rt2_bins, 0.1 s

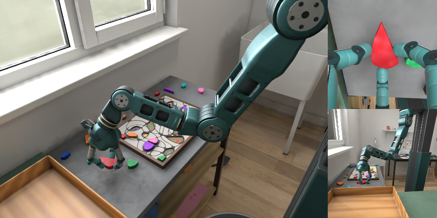R 462 246 838, 1 1 -100, -46 -89 -1, 35, tips 0 -26 153, 23 13 152, -22 13 152. Base. Camera -17 576 1447, 49 -65 -58, -80 -60 -1

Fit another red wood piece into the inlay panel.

0 122 111 129 128 129 136 220 128 128 128 128 128 128 128 128 128 128 128 128
